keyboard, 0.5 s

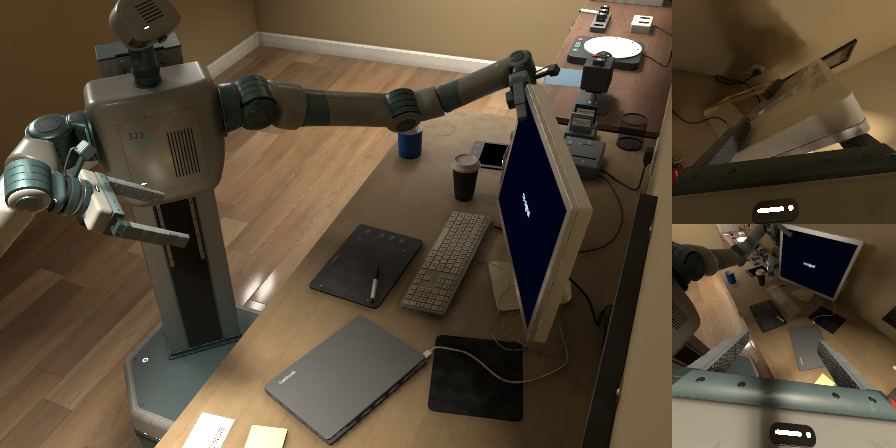R -354 742 1062, 67 60 44, 48 10 -87, 128. L 426 868 1526, -10 27 -96, -37 -90 -22, 128. Camera 1199, -3 59 81, 100 6 0

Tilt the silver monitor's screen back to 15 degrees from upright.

R> d1 L> d17 r3 w3 q2 l5
